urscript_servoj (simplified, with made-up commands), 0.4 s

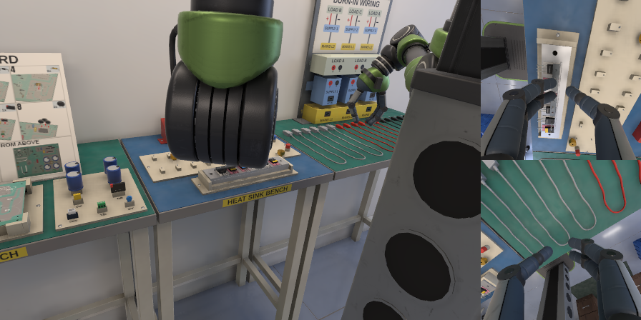R joints 42 -1 105 41 -108 89, 392 -410 113, 0 0 -100, -50 -87 0, 24, tips 0 -21 146, 12 20 147, -12 20 147. L joints -35 -13 108 -25 -63 -140, 396 51 65, 0 0 -100, 100 1 0, 14, tips 0 16 146, 12 -15 146, -12 -15 147. Torso joints 732. Base. Camera -227 386 392, 77 -46 -43, -48 -87 7
right: servoj([0.7354, -0.0195, 1.8278, 0.7218, -1.8899, 1.5611])
right: rq_move(207)
right: set_thumb([0.000, -0.021, 0.146])
right: set_index([0.012, 0.020, 0.147])
right: set_middle([-0.012, 0.020, 0.147])
left: servoj([-0.6087, -0.2228, 1.8860, -0.4296, -1.1039, -2.4394])
left: rq_move(227)
left: set_thumb([0.000, 0.016, 0.146])
left: set_index([0.012, -0.015, 0.146])
left: set_middle([-0.012, -0.015, 0.147])
set_torso([0.732])
set_base([0.000, 0.000, 0.0000])

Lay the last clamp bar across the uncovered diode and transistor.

right: rq_move(206)
right: set_thumb([0.000, -0.022, 0.146])
left: servoj([-0.6249, 0.0209, 1.6310, -0.4414, -1.0992, -2.4175])
left: rq_move(226)
left: set_index([0.012, -0.015, 0.147])
set_base([0.000, 0.000, 0.0001])
